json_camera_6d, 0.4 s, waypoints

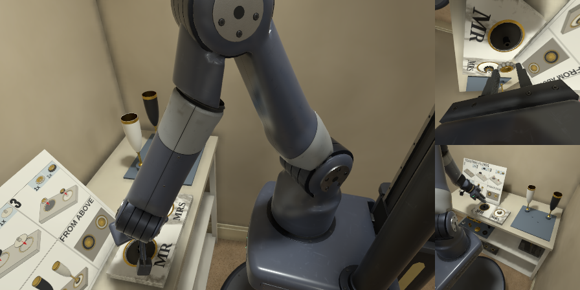R -195 201 626, -30 36 88, -84 34 -43, 38. Base. Camera 638, -2 -80 -60
{"arm": {"position": [-0.195, 0.201, 0.626], "rotation": [0.454, 0.868, -0.204, -0.838, 0.338, -0.428], "gripper": 0.038}, "base": [0.000, 0.000, 0.000]}

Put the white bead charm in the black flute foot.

{"arm": {"position": [-0.196, 0.245, 0.632], "rotation": [0.409, 0.883, -0.231, -0.870, 0.300, -0.391], "gripper": 0.000}, "base": [0.000, 0.000, 0.000]}
